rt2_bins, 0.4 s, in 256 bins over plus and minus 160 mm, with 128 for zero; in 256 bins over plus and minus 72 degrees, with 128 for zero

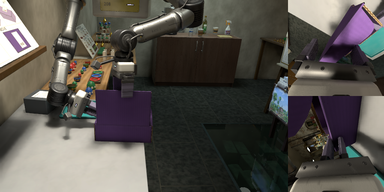R 536 1 893, -10 91 -41, 5 -40 -91, 16. L 624 125 1029, 14 1 -99, -87 -48 -12, 94. Base. Camera 1405 284 1340, -92 -10 -38, -12 99 4

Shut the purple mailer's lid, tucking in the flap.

0 128 128 128 128 128 128 217 127 127 129 128 128 128 60 128 128 128
